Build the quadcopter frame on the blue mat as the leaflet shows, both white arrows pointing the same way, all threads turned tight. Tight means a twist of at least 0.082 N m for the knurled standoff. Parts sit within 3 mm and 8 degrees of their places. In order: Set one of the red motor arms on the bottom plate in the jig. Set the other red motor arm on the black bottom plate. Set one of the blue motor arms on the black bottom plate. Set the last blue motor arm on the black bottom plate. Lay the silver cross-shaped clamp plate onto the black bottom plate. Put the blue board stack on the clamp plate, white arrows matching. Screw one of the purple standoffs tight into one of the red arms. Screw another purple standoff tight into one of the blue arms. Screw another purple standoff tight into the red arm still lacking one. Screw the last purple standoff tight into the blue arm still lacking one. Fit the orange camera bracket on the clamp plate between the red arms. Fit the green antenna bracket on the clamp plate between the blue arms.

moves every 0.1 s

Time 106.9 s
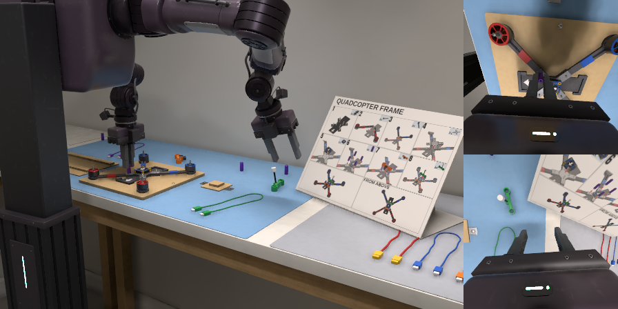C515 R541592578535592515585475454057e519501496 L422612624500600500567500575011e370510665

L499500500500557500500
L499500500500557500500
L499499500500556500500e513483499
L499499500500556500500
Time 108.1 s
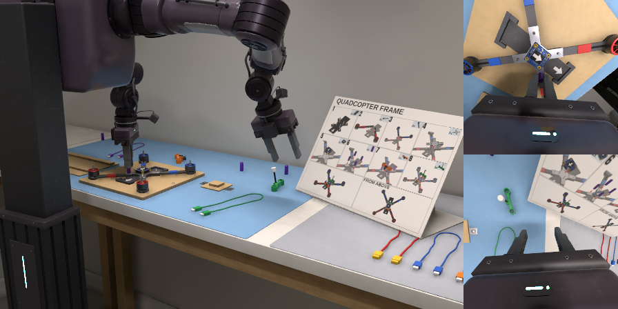C515 R541592578535592515585475454057e519501496 L422612624500600500483500401011e381495664

Re501500502 L499499499500557500500e500502500
L499499499500556500500e502499500
Re501500502 L499499500500557500500e500501500
L499499500500557500500e501499500
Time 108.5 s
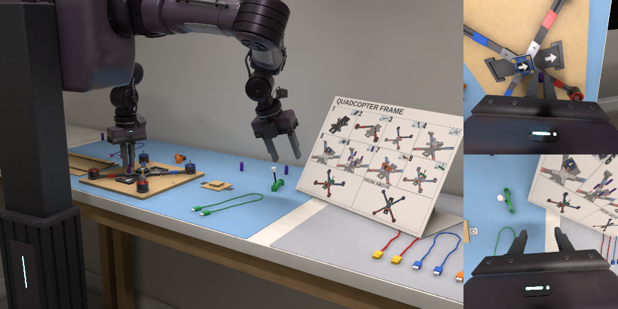C515 R541592578535592515585475454057e518502496 L422612624500600500421500439011e381495664

L499499500500557500500e501499500
Re502498503 L499499499500557500500
L499499499500553500500e511491496
L499499500500533500500
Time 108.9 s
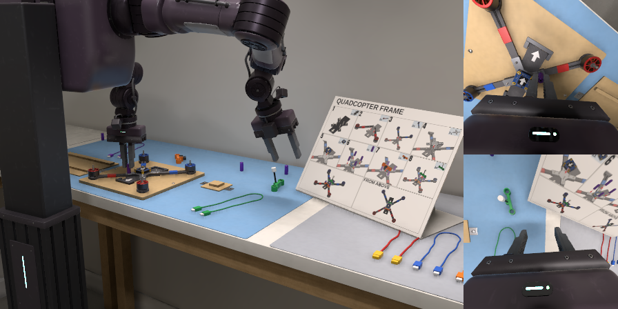C515 R541592578535592515585475454057e519501496 L422612623500600500403500524011e383493664

hold
L500499500500502500500
hold
hold
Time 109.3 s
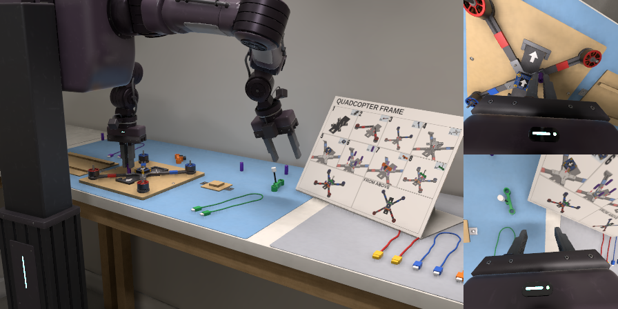C515 R541592578535592515585475454057e519501496 L422612623500600499404500529010e384492663

L499500500501505500500
L499500500501515500500
L499499500500515500500
hold
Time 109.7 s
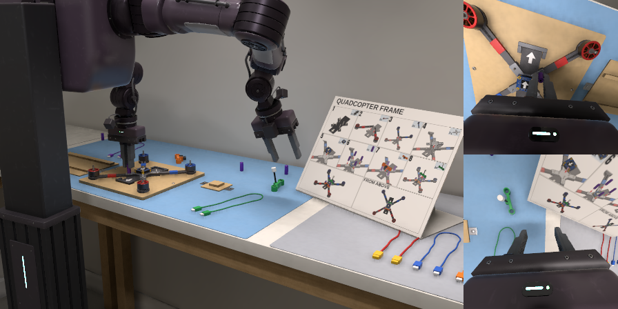C515 R541592578535592515585475454057e519501496 L422612624500600500410500544011e385491663

L499499500500502500500
hold
hold
hold
R496500507498497500473 L500499499500500499512
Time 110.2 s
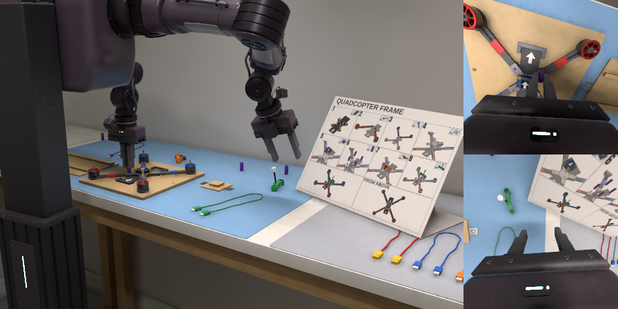C515 R541592578535592515585475454057e519501496 L422612624500600500410500544011e385491663

R492502516496493501500 L500498499
R488504529494488503500 L499491500
R484506539492483504500 L499484500500500500500
R479507547491479504500 L496482503501497500500
